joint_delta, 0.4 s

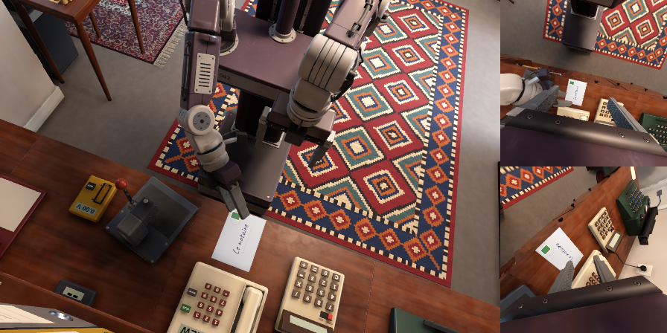R joints -16 39 93 62 31 -6, 550 72 165, 34 56 -75, 35 67 66, 45. L joints -9 24 59 0 96 9, 452 129 349, 0 0 -100, 0 100 0, 110. Torso joints 611. Camera 822 94 948, -45 -4 -89, -33 94 13

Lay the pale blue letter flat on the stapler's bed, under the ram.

R483647457860475193496 L500500500501500500500
